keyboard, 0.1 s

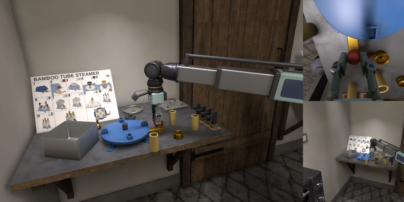R 6 352 802, 0 100 0, -31 0 95, 29. Base. Camera 430, -2 31 95, 100 5 0

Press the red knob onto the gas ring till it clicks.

> f5 x10
